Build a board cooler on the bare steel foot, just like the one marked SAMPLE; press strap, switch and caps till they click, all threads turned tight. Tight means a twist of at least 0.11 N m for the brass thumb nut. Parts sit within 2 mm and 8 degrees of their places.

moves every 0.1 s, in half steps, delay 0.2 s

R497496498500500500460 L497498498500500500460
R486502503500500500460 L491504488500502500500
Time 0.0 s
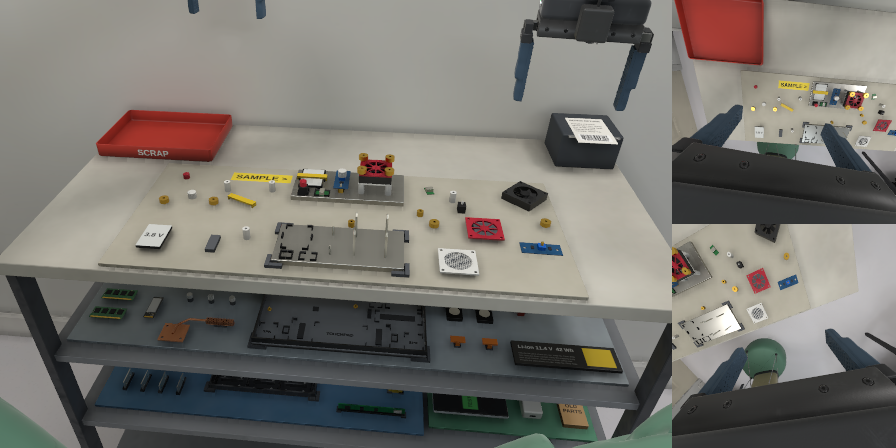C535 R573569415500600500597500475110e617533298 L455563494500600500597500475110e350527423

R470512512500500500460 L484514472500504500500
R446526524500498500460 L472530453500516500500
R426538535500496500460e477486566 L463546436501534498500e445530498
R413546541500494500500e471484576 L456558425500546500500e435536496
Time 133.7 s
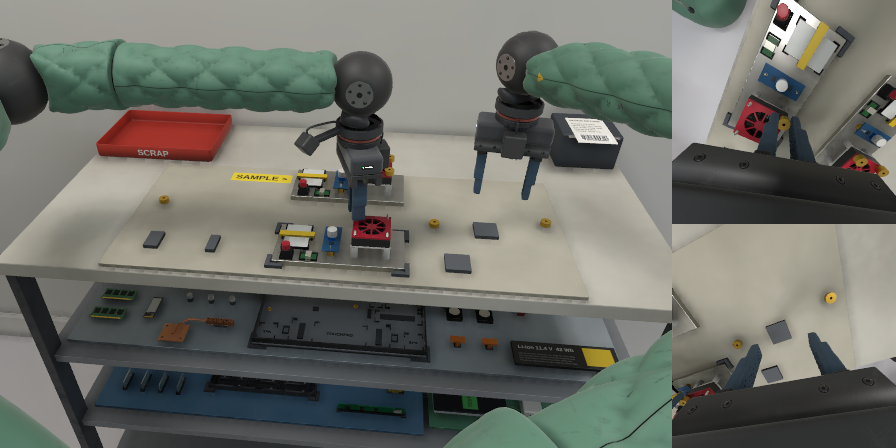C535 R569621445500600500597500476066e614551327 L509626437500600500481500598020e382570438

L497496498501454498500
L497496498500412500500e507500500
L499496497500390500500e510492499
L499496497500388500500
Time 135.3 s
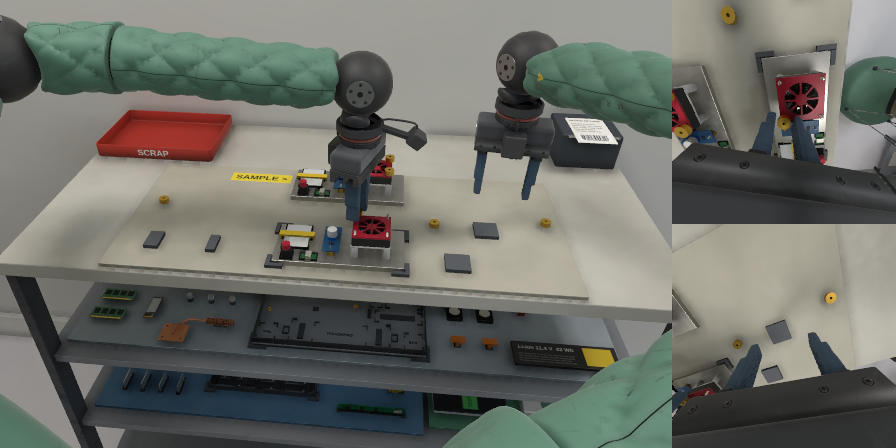C535 R569621445500600500597500476066e614551327 L509626437500600500467500406024e383561436

L497496498500386500500e511488497
L497498498500388500500
L498494499500386500500e514486497
L499498497500386500500
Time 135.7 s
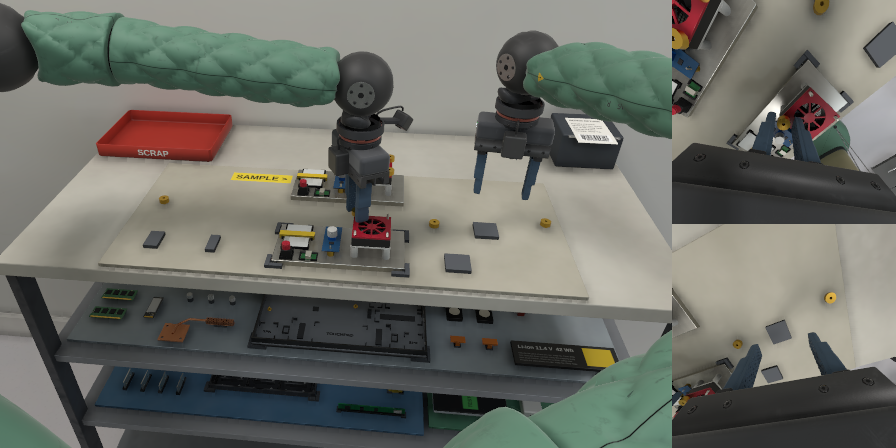C535 R569621445500600500597500476066e614551327 L509626437500600500548500412024e383557436

L498496499500388500500e514486497
L498496499500388500500
L498496499501386498500e515482495
L498498496500388500500
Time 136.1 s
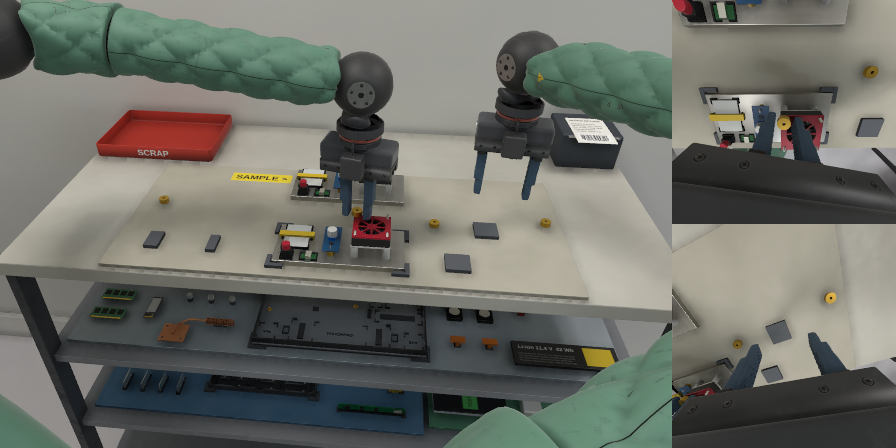C535 R569621445500600500597500476066e614551327 L509626437500600499597500476024e384552434

L498496499500386500500e516480493
L498496499500392500500
L498496499500434500500
L497496498500474500500
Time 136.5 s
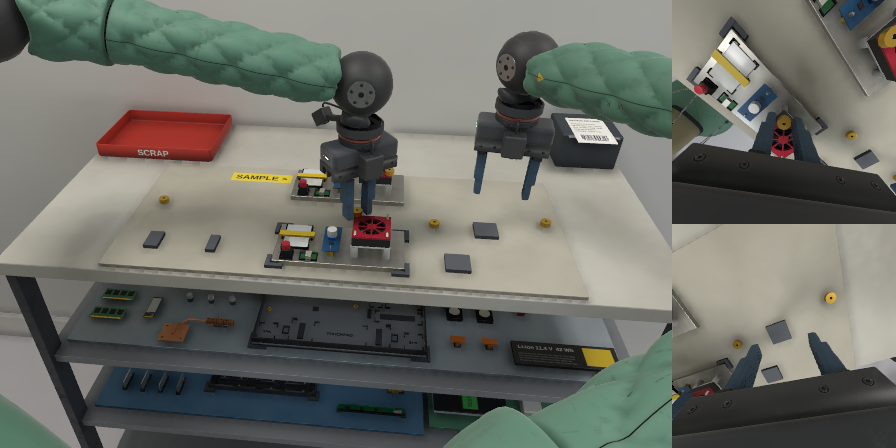C535 R569621445500600500597500476066e614551327 L509626437500600499582500557024e385546433

L497498498
hold
L498498499501502498483
hold
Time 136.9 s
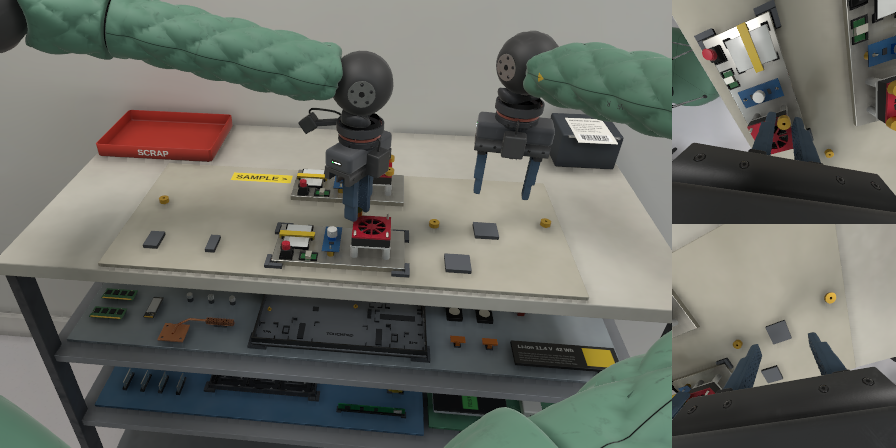C535 R569621445500600500597500476066e614551327 L509626437500600500562500579024e385544432

hold
hold
hold
hold
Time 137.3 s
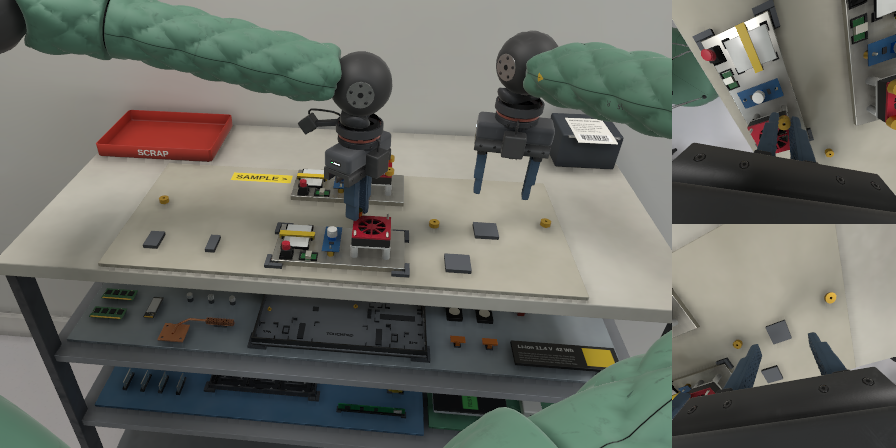C535 R568621445500600500597500476066e614551327 L509626437500600500562500578016e385544432

L498496499500508500500
L498496499500546500500e510522506
L498496499500588500500
L498496499500610500500e506538510
L498496499500612500500
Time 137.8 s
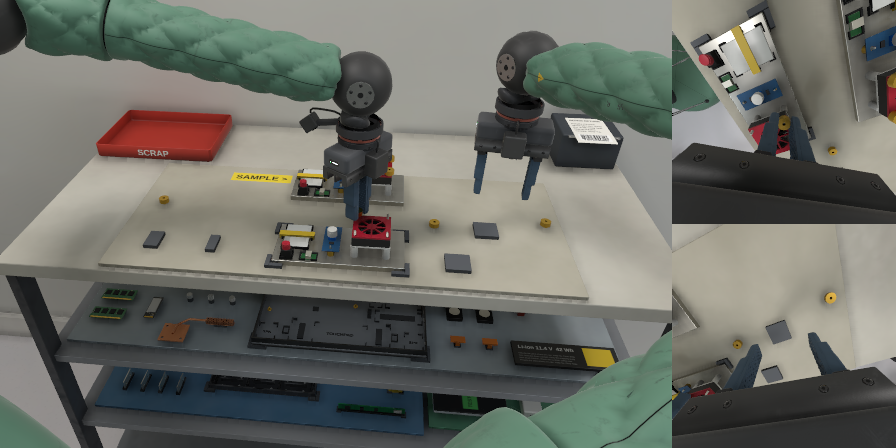C535 R569621445500600500597500476066e614551327 L509626437500600500572500569016e385545432

L499496497500614500500e508538510
L499496497500612500500
L498496499500616500500e509534508
L498496499500614500500
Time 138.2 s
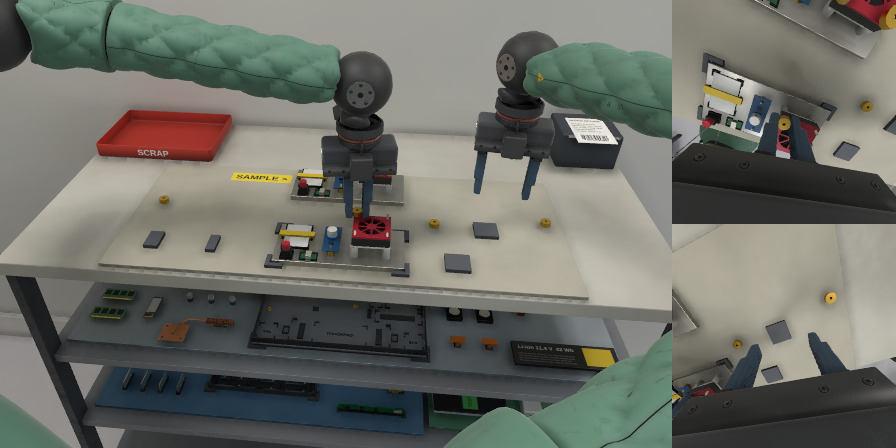C535 R569621445500600500597500476066e614551327 L509626437500600500600500496016e384551434

L498496499500614500500e510532506
L498496499500614500500
L498496499500612500500e509530505
L498496499500614500500
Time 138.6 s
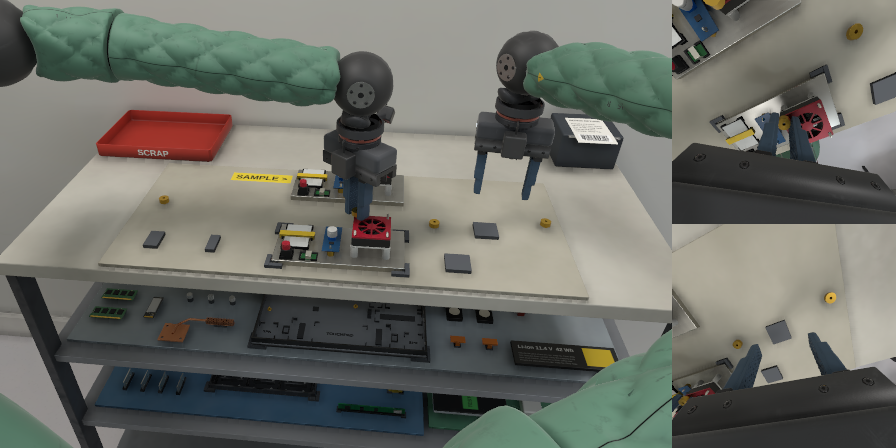C535 R569621445500600500597500476066e614551327 L509626437500600500563500422016e383556435

L498496499500614500500e511528504
L498496499500614500500
L498496499498612499500e507526504
L498496499498612499500
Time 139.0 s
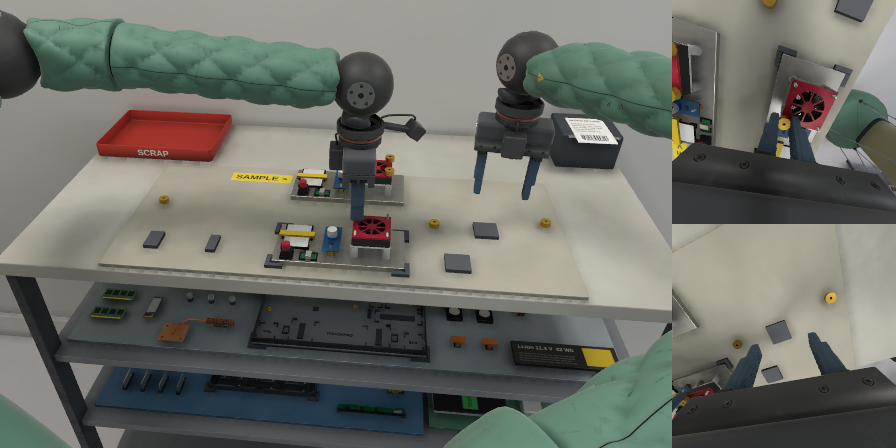C535 R569621445500600500597500476066e614551327 L509626437499600500484500401016e383560436

L498496499500612500500e505524503
L498496499500616500500
L498496499500614500500e508522502
L498496499500614500500
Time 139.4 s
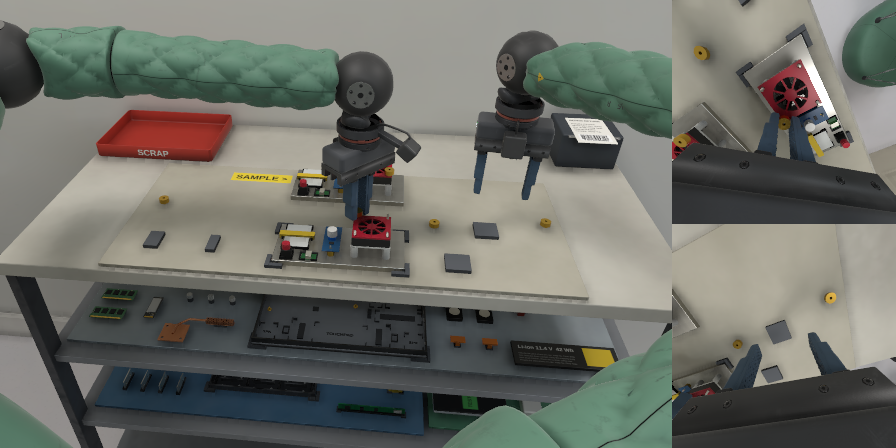C535 R569621445500600500597500476066e614551327 L509626437500600500417500444016e383564437

L498496499500614500500e508522502
L498496499500612500500
L498496499500616500500e506516501
L498496499498614499500
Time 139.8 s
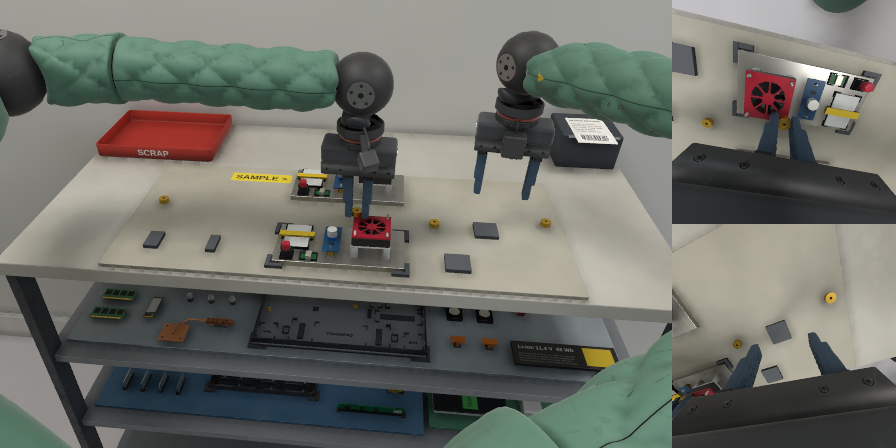C535 R569621445500600500597500476066e614551327 L509626437499600500403499524016e383567437

L498496499498614499500e511520502
L498496499500604500500
L498496499501568498500
hold
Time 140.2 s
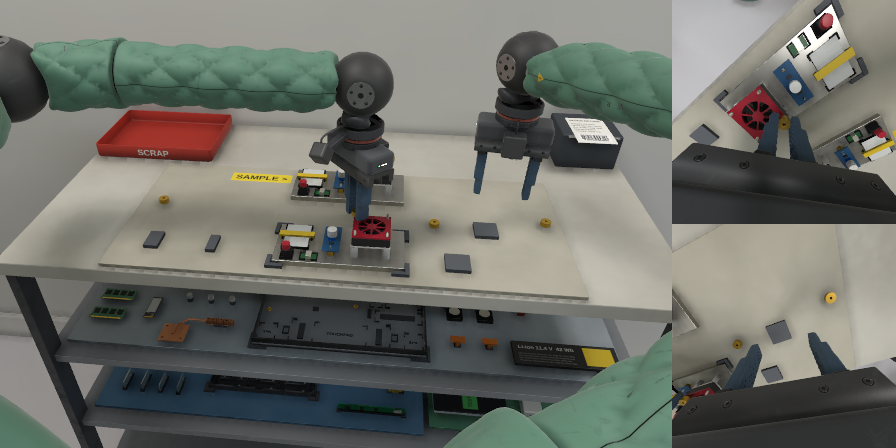C535 R569621445500600500597500476066e614551327 L509626437499600500453500588016e383570438

hold
L498496499500500500500
hold
L498496499500500500510
L498496499500500500508
hold
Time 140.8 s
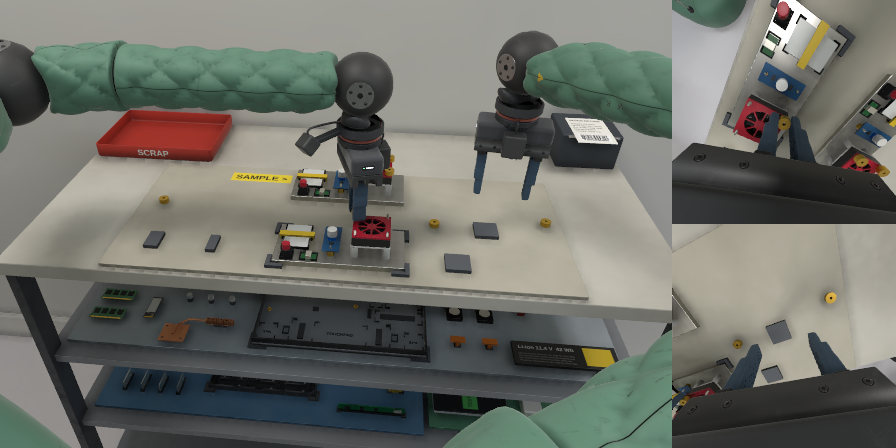C535 R569621445500600500597500476066e614551327 L509626437500600500482500598016e383571438

hold
L498496496500492500500
L498496496500454500500e507500500
L498496499501412498500
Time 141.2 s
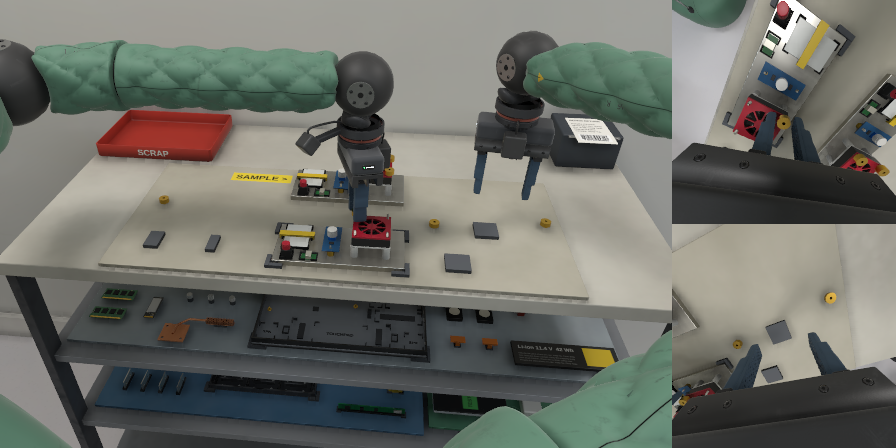C535 R569621445500600500597500476066e614551327 L509626437500600500481500598024e383571438

L498496499501392498500e507498500
L497498498500388500500
L497496498500388500500e510494499
L498498499500386500500
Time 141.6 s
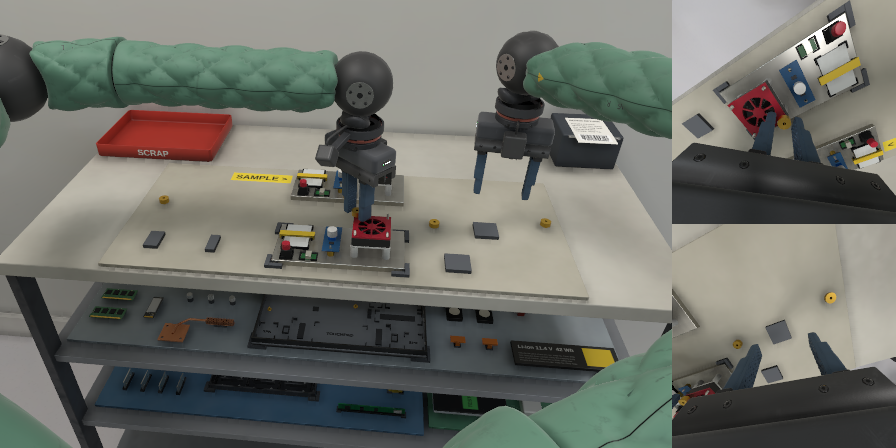C535 R569621445500600500597500476066e614551327 L509626437500600500427500568024e382569438

L498496499500386500500e513492498
L498498499500386500500
L498496499500388500500e510494499
L497496498500386500500
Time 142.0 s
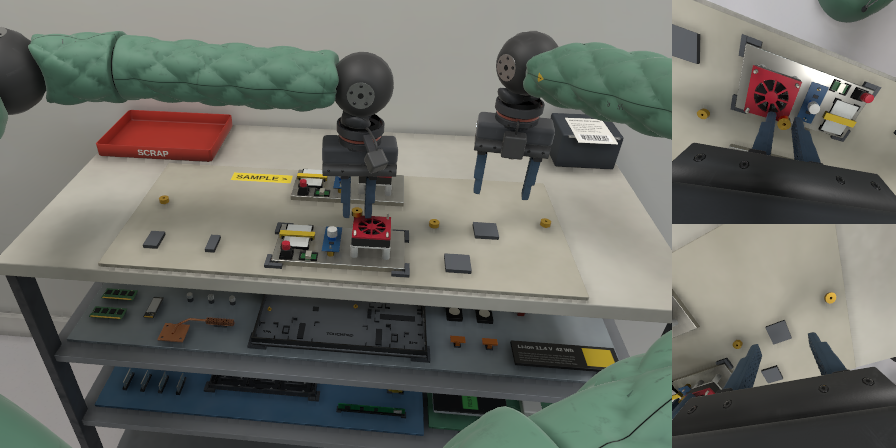C535 R569621445500600500597500476066e614551327 L509626437500600500400500491024e383566437

L497496498500388500500e513492498
L497498498500388500500
L498496499500388500500e508490498
L498496499500384500500
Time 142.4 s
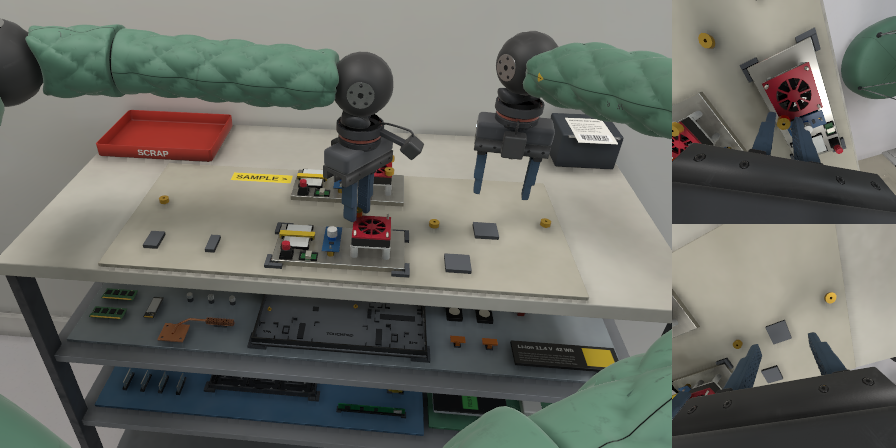C535 R568621445500600500597500476066e614551327 L509626437499600500439500421024e383563437

L498496499500386500500e508490498
L499496497500388500500
L498496499500386500500e511488497
L497498498500386500500
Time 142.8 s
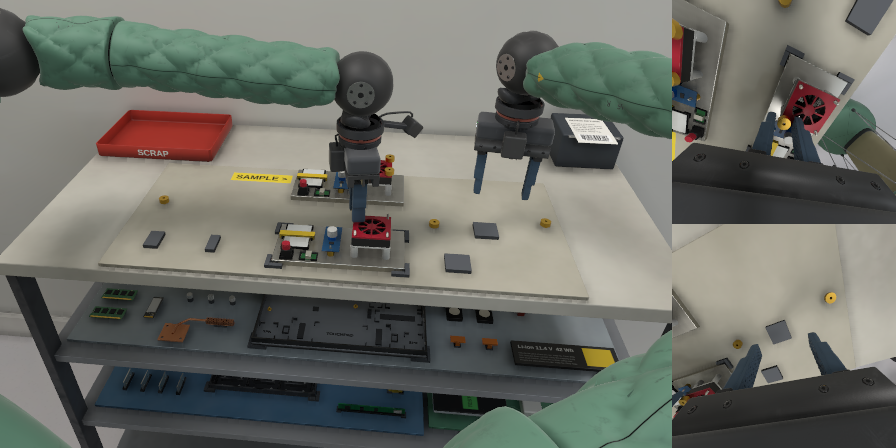C535 R569621445500600500597500476066e614551327 L509626437500600500518500402024e383559436

L497496498500384500500e514486497
L499496497500388500500
L498496499500390500500e514486497
L498496499500386500500
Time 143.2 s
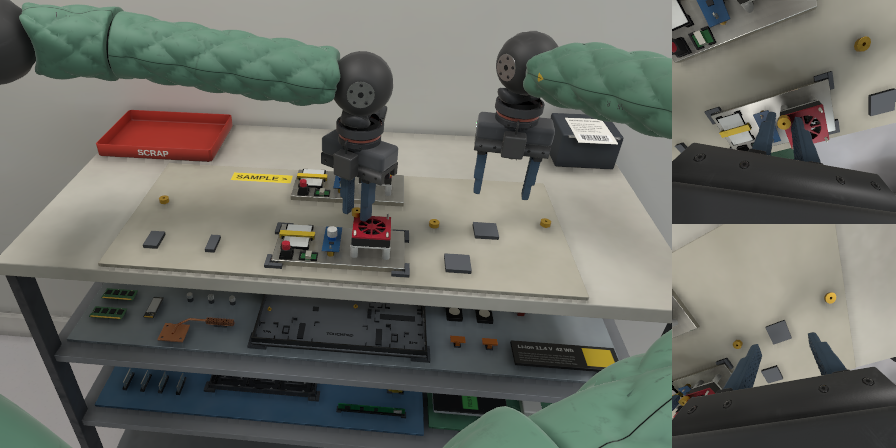C535 R569621445500600500597500476066e614551327 L509626437500600499585500448024e383555435

L498496499500384500500e512484495
L498498496500388500500
L497496498502388501500e513482494
L498496499500396500500
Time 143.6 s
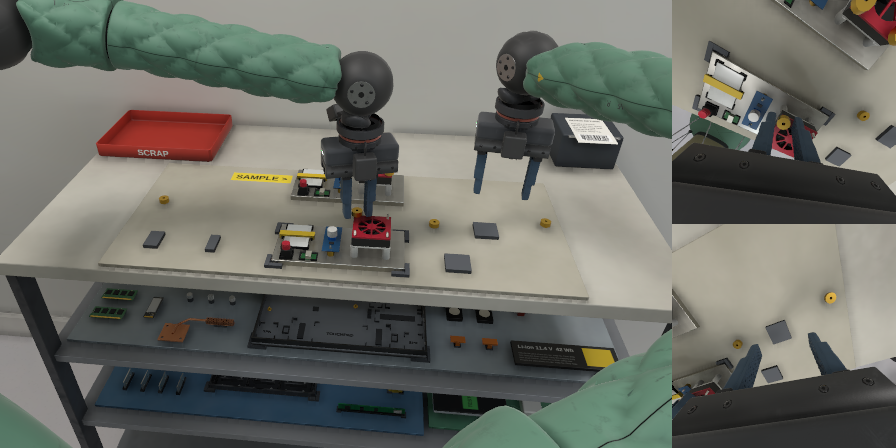C535 R569621445500600500597500476066e614551327 L509626437500600499596500529024e384549434

L498496499501432498500
hold
hold
L498496499500500500500
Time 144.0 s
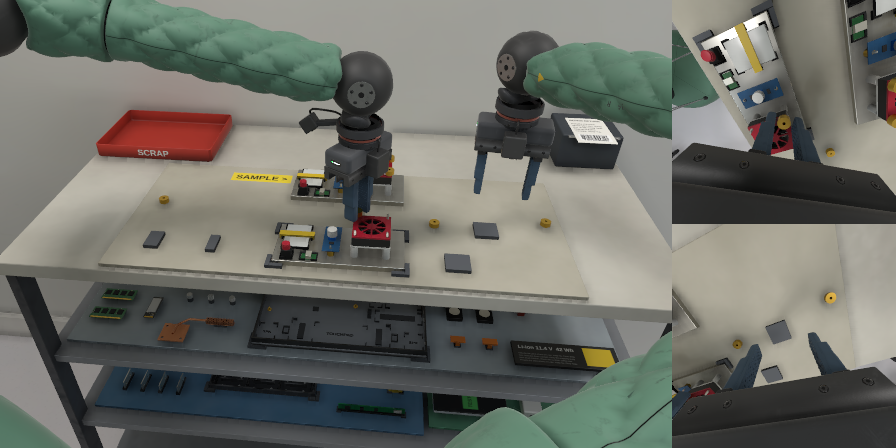C535 R569621445500600500597500476066e614551327 L509626437500600500562500578024e385545433

hold
L499498497500500500483
hold
hold
hold
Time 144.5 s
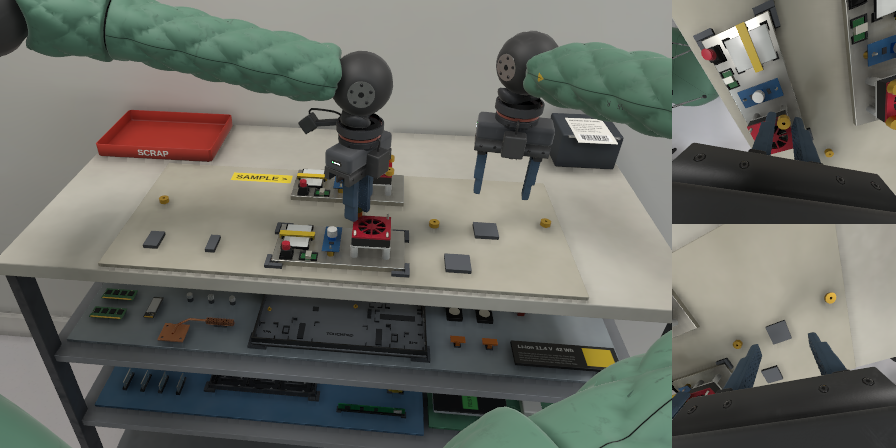C535 R569621445500600500597500476066e614551327 L509626437500600500562500579024e385545432

L496496500500508500500e511506502
L497496498500546500500e509518505
L497496498500588500500
L498496499500610500500e506540510
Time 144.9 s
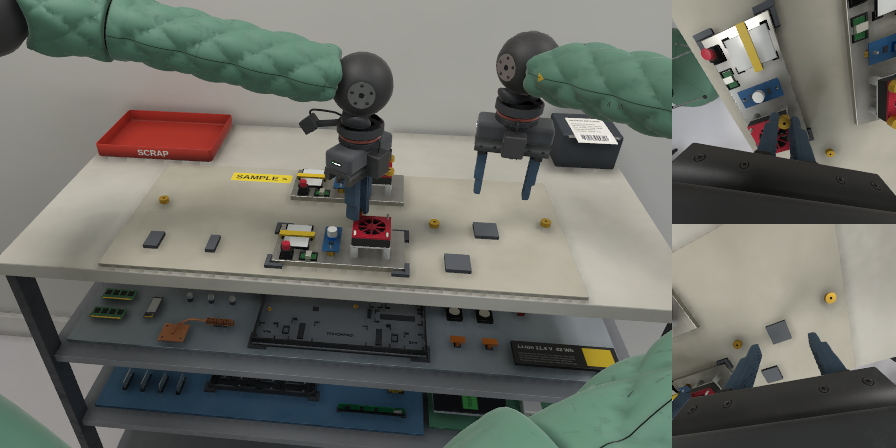C535 R569621445500600500597500476066e614551327 L509626437500600500564500577016e385544432

L498496499500612500500
L498496499500616500500e507538509
L498496499500614500500
L498496499500612500500e505534508
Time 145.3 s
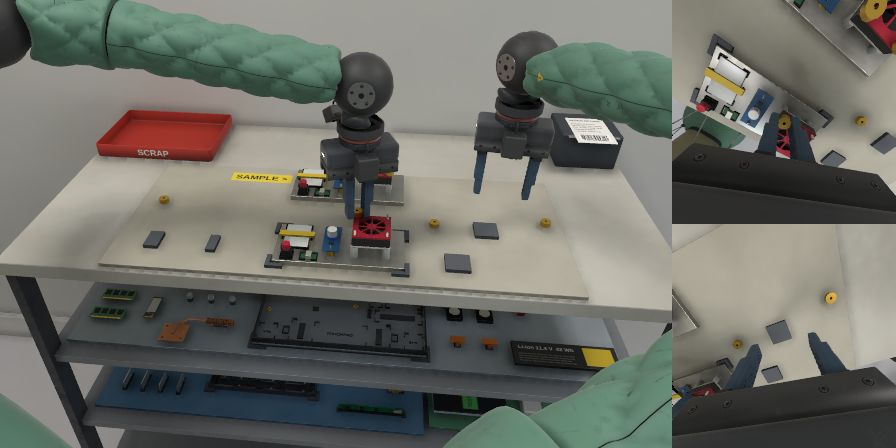C535 R568621445500600500597500476066e614551327 L509626437500600500599500516016e384550434

L498496499500614500500
L498496499500614500500e508532507
L500496500498614499500
L500496500498612499500e509528505
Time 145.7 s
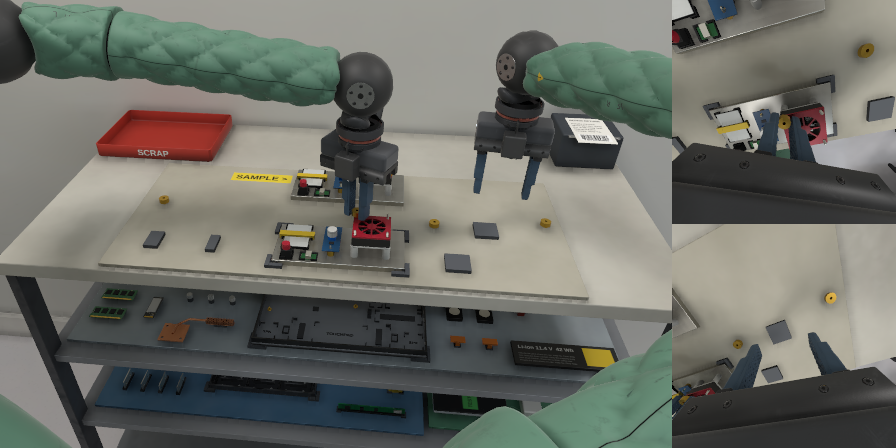C535 R568621445500600500597500476066e614551327 L509626437500600500578500437016e383555435

L500496500500616500500
L501496498501612498500e507528504
L499496497499614497500
L499496497498614499500e507528504
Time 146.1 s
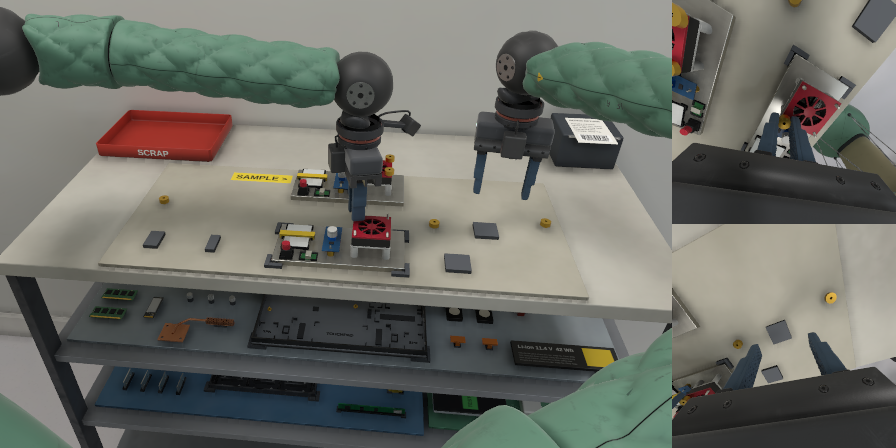C535 R568621445500600500597500476066e614551327 L509626437499600500506500400016e383559436

L499496497500614500500
L499496497500614500500e510526503
L499496497498612499500
L499496497498614499500e508522502
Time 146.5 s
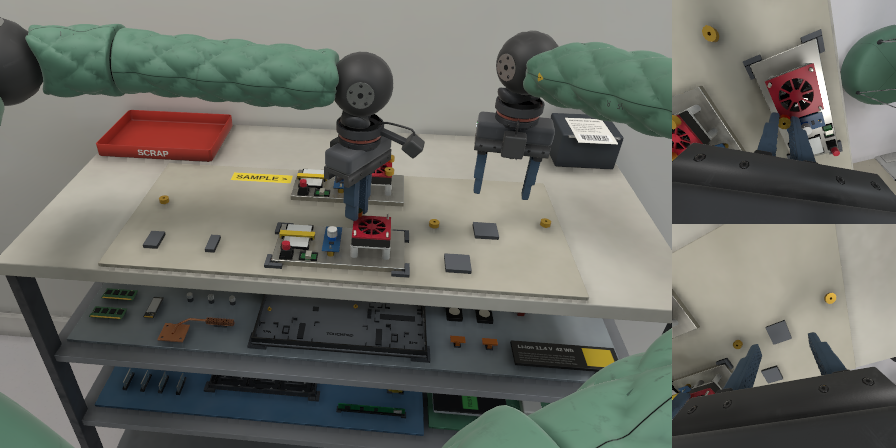C535 R569621445500600500597500476066e614551327 L509626437499600500429500429016e383563437

L499496497498614499500
L498496496500614500500e508522502
L498494496498614499500
L498494496498612499500e508522502
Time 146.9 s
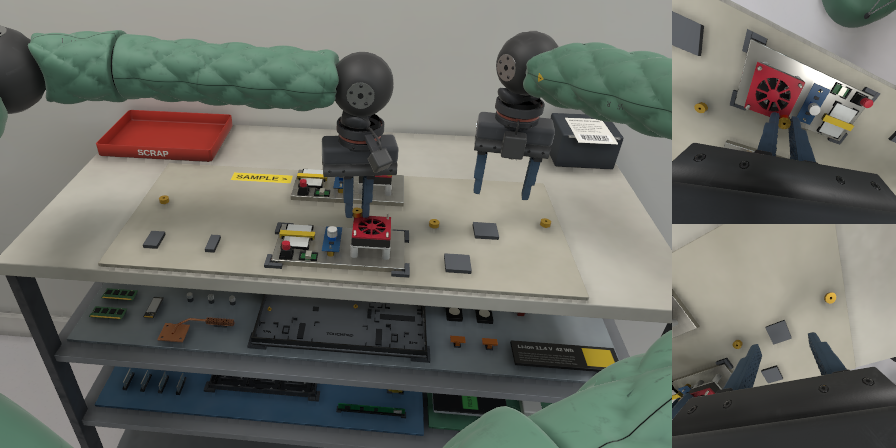C535 R569621445500600500597500476066e614551327 L509626437500600500400500504016e383566437

L498494496500612500500
L498494496500614500500e506518501
L498494496500604500500
L498494496500568500500
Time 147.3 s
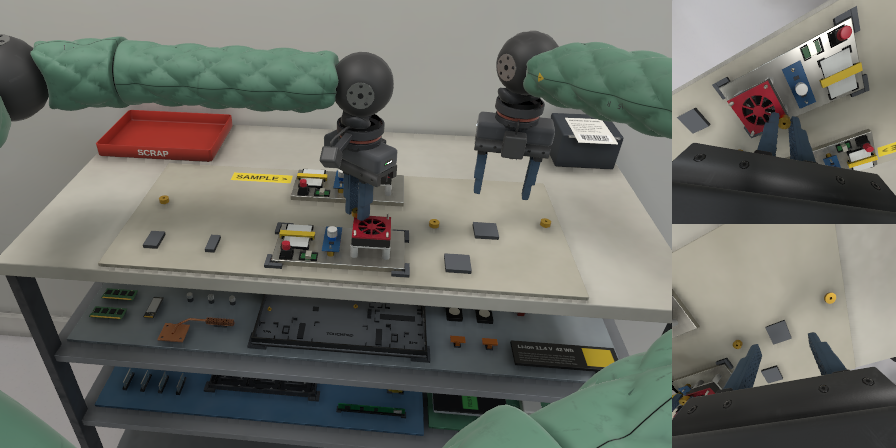C535 R569621445500600500597500476066e614551327 L509626437500600500436500577016e383569438

hold
L497494498500504500500
hold
hold
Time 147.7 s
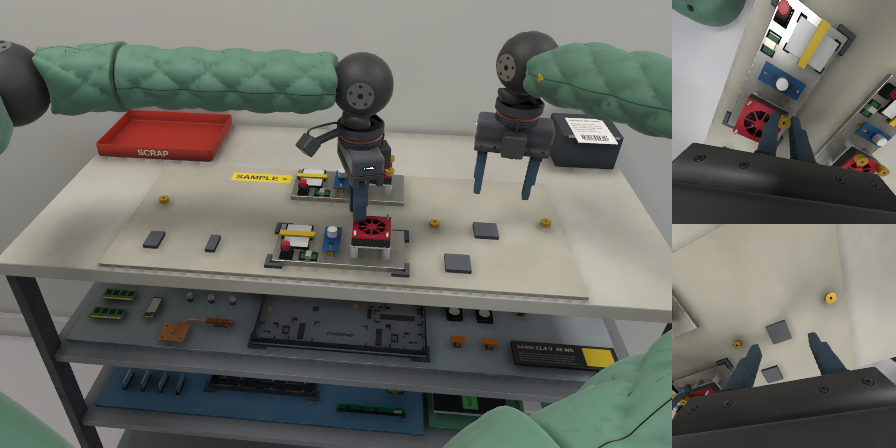C535 R569621445500600500597500476066e614551327 L509626437500600500481500598016e383571438

L497494498500498500510
L497494498500498500508
hold
L497496498
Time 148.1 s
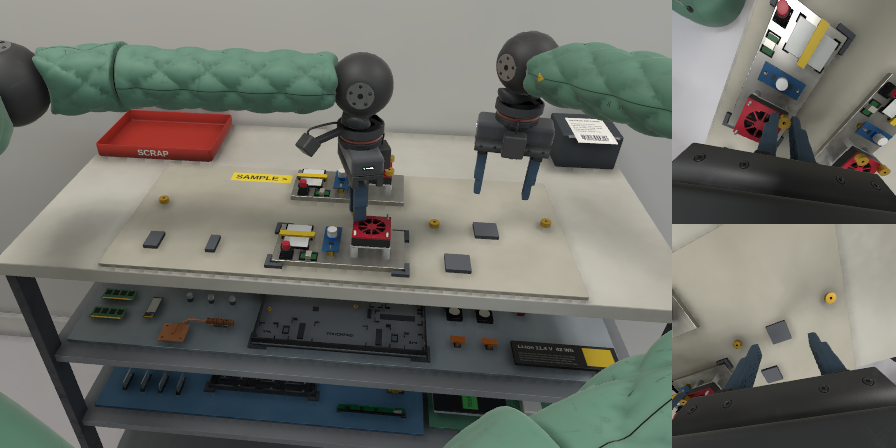C535 R569621445500600500597500476066e614551327 L509626437500600500482500598017e383571438

L498498499500492500500
L498498499500454500500e507500500
L498498499500412500500
L497496498500390500500e510494499
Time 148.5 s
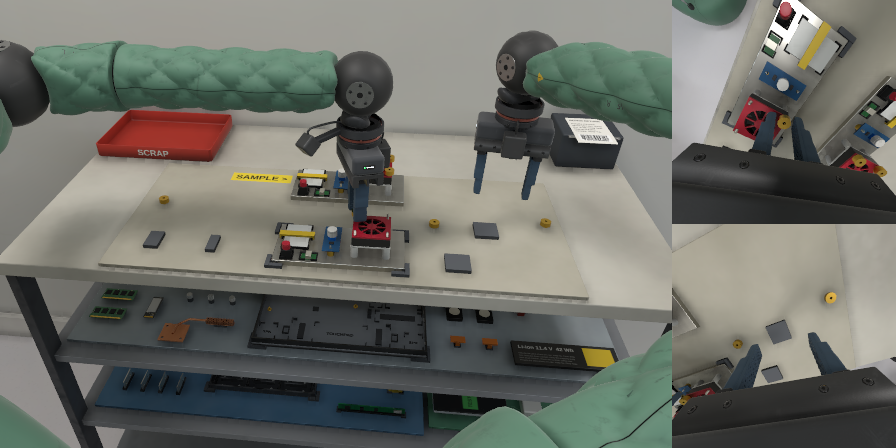C535 R568621445500600500597500476066e614551327 L509626437500600500476500597024e383571438

L497498498500386500500
L498496499500384500500e510496499
L498498499500386500500
L498496499500388500500e510494499
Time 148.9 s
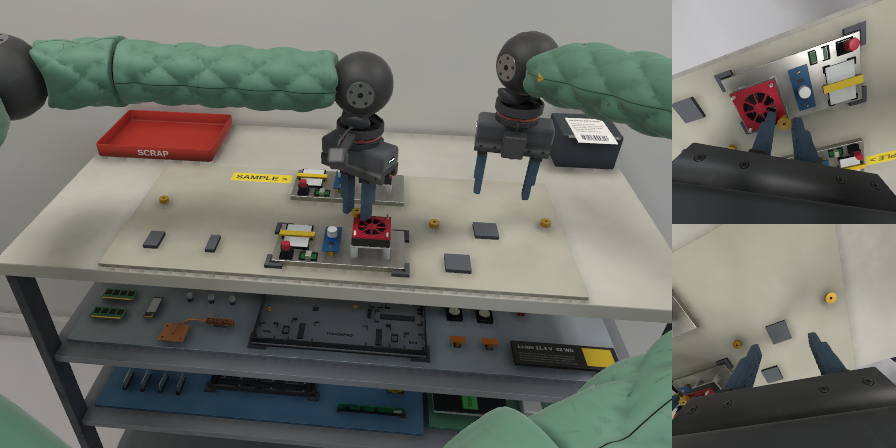C535 R569621445500600500597500476066e614551327 L509626437500600500414500551024e383569437

L497496498501388498500
L497494498501386498500e510494499
L497498498500386500500
L498496499500386500500e513492498
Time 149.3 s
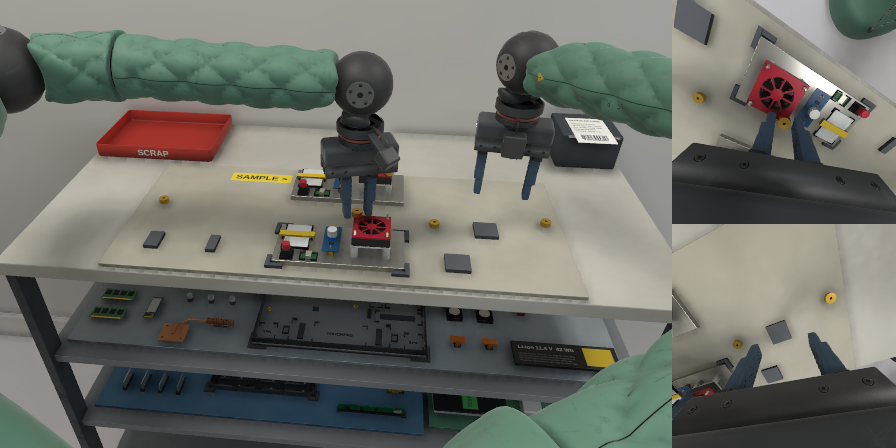C535 R569621445500600500597500476066e614551327 L509626437500600500404500471024e382566437

L498498499500388500500
L498496499500386500500e513490498
L499498497500388500500
L498496499500386500500e511488497
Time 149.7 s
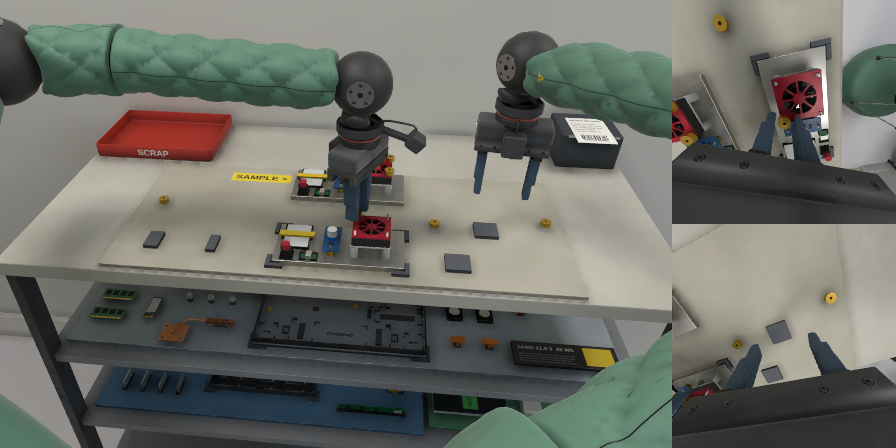C535 R569621445500600500597500476066e614551327 L509626437500600500458500409024e383563437

L497496498500386500500
L498494499500388500500e511488497
L499498497500386500500
L498496499500384500500e511488497
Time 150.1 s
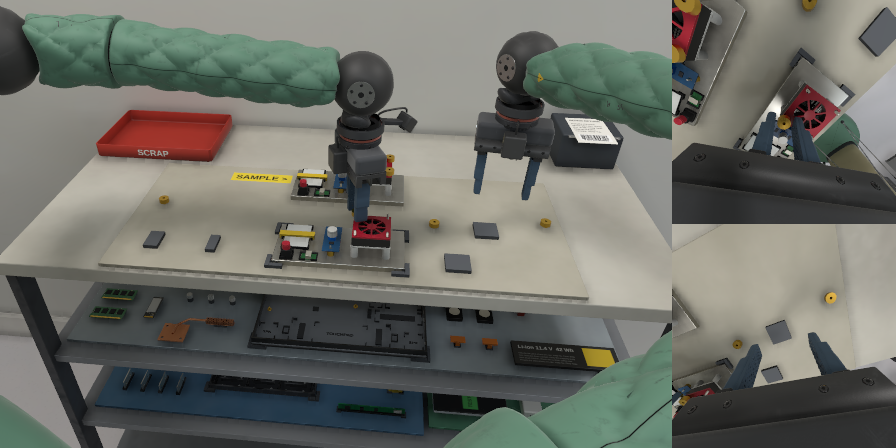C535 R569621445500600500597500476066e614551327 L509626437499600500538500407024e383559436

L497496498501386498500
L497496498501386498500e509484496
L497498498500388500500
L498496499500388500500e515484495
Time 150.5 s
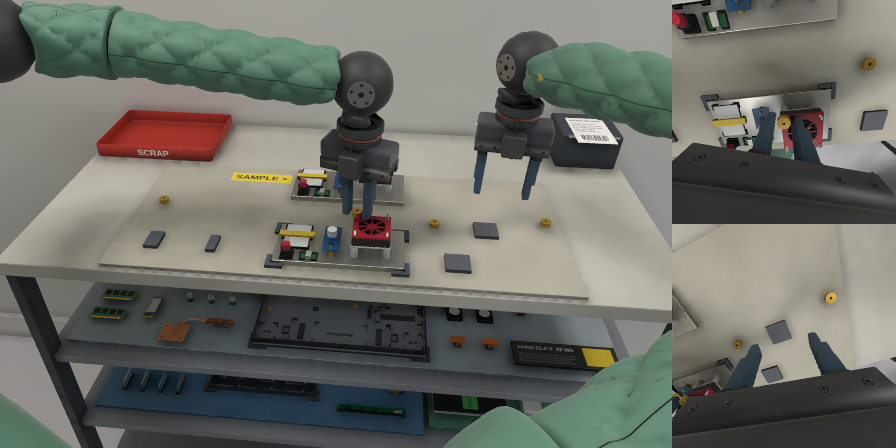C535 R569621445500600500597500476066e614551327 L509626437500600500595500467024e383554435

L499498497500388500500
L498496499500388500500e515482495
L498496499501394498500
L498496499501432498500
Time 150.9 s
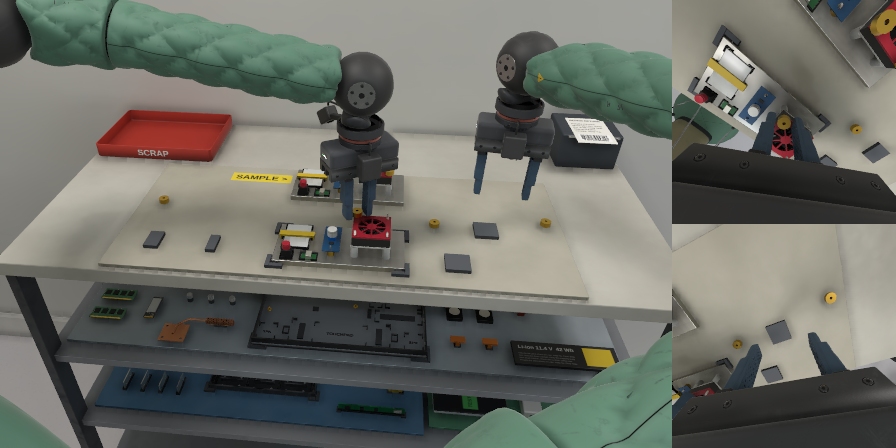C535 R569621445500600500597500476066e614551327 L509626437499600500588501547024e384549434

L497498498500474500500
hold
L498496499500500500500
L498496499500500500483
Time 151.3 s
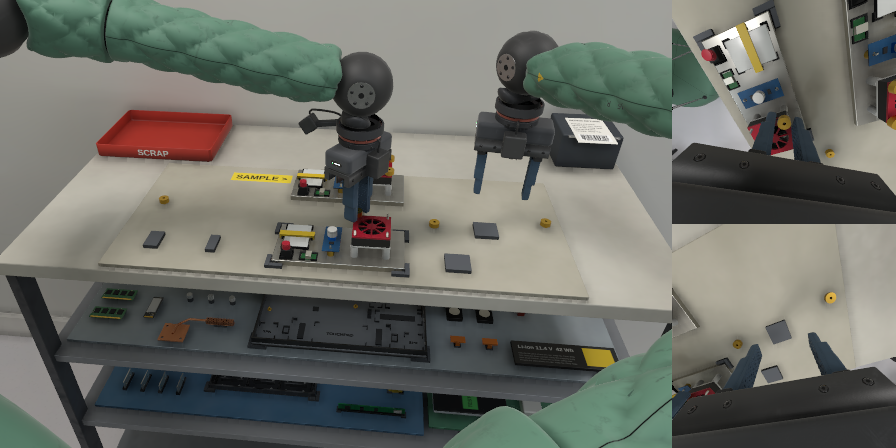C535 R569621445500600500597500476066e614551327 L509626437500600500562500578024e385545433

hold
hold
hold
L498496499501508498500
L498496499501546498500e507518504
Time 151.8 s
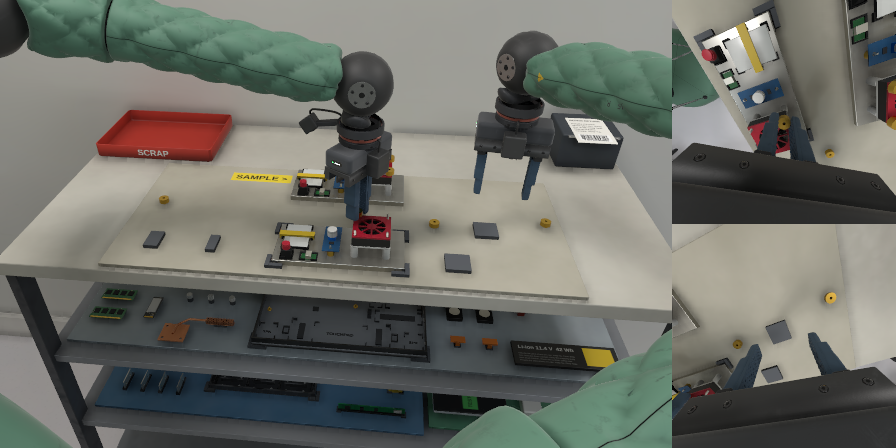C535 R569621445500600500597500476066e614551327 L509626437500600500562500578016e385545433

L498496499500588500500
L498496499500610500500e506540510
L498496499500614500500
L498496499498614499500e507536509
